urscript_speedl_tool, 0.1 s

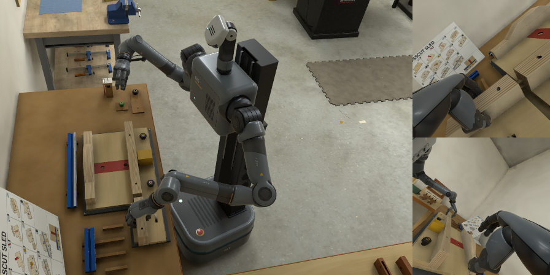R -295 1246 1485, -7 74 -67, -6 -67 -74, 62, tips 17 7 124, 27 86 125, 6 86 125, -13 40 67. L -147 1382 863, -3 100 1, 98 2 20, 31, tips 16 -20 123, 25 -67 125, 6 -68 125, -14 -68 121. Base. Camera 1454, 6 72 69, 100 -8 0

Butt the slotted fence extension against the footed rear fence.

speedl(in_tool([0.000, 0.000, 0.000, 0.00, 0.00, 0.00]), a=5) # right
rq_move(91) # right
set_thumb([0.000, 0.000, 0.000]) # right
set_index([0.000, 0.000, 0.000]) # right
set_middle([0.000, 0.000, 0.000]) # right
set_ring([0.000, 0.000, 0.000]) # right
speedl(in_tool([0.025, -0.002, 0.001, -0.02, 0.02, -0.04]), a=5) # left
rq_move(211) # left
set_thumb([0.000, 0.000, 0.000]) # left
set_index([0.000, 0.000, 0.000]) # left
set_middle([0.000, 0.000, 0.000]) # left
set_ring([0.000, 0.000, 0.000]) # left
set_base([0.000, 0.000, 0.00])
